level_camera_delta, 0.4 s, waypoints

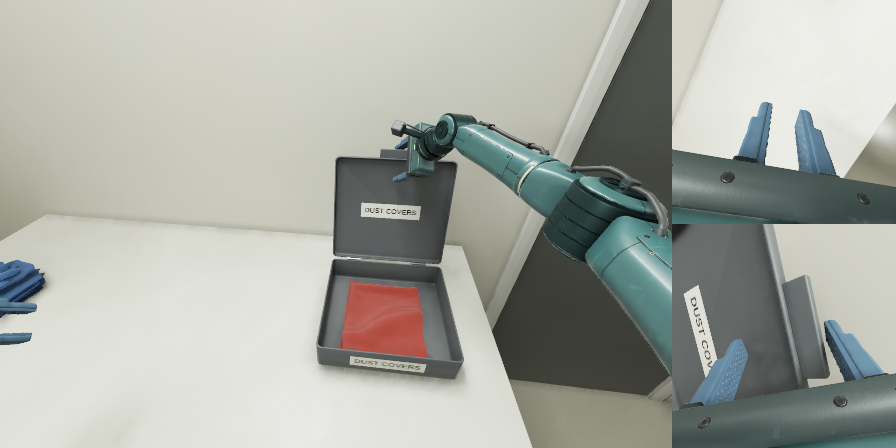R 163 305 720, -32 62 72, 9 -73 67, 75. L -387 305 230, 31 75 58, 17 56 -81, 24. Base. Head -11 34. Camera 1449, 0 57 82, 100 0 0

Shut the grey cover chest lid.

R499500493500500500500 L500500500 B500500500 E499501
